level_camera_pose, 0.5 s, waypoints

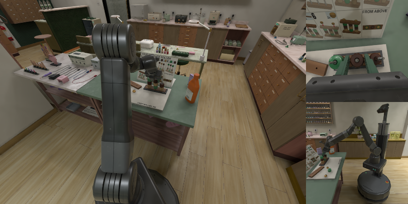R 21 491 765, 18 86 47, 94 0 -35, 39. Base. Head -32 43. Camera 594, 0 68 73, 100 0 0
R505623441518586547594500465039 B500500500 E500500

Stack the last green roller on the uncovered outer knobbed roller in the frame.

R500613431518587547593500464039 E505501
